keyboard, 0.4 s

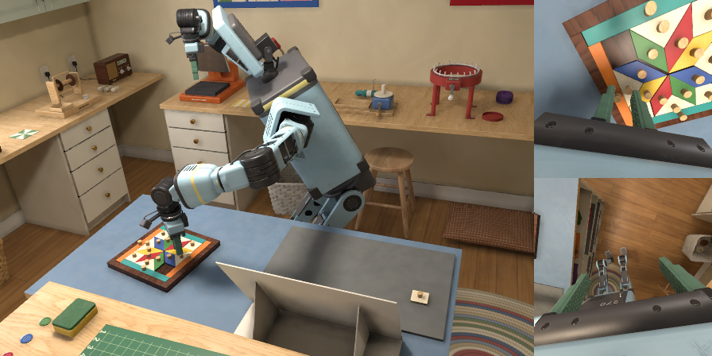R -326 524 1872, 0 100 0, -11 0 99, 110. L -357 901 1223, 0 100 0, -40 0 92, 26. Base. Camera 971, -4 48 88, 100 8 0

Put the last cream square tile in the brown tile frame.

L> d89 r1 s28
